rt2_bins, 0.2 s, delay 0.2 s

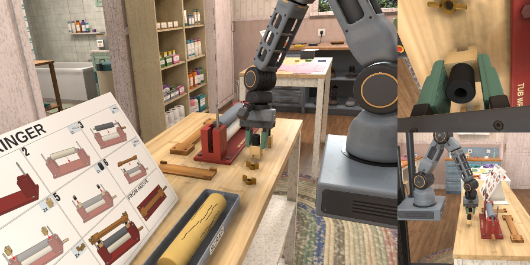R 370 -50 52, 0 20 -98, 100 0 0, 32. Base. Camera 145 838 420, 40 -85 -34, -91 -40 -6

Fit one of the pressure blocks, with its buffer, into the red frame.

0 141 130 164 128 128 128 255 128 128 128
